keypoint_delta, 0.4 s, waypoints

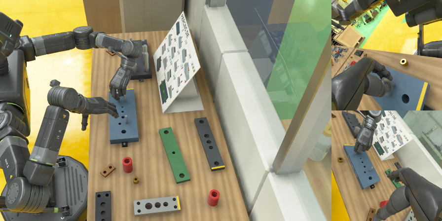R -233 940 805, 0 100 1, 76 0 64, 96, tips 15 -12 123, 21 106 124, 4 106 125, -13 107 122, -28 104 102. L -201 1093 1081, -3 100 -6, 50 7 87, 2, tips 15 -37 124, 23 -55 125, 6 -55 126, -10 -43 56, -22 -42 51. Base. Camera 1163, 1 74 67, 100 -1 0

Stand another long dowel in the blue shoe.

R500500500t500500500 L500510500498500496502500504t499489496i499504499m500508496r499500500l501500501
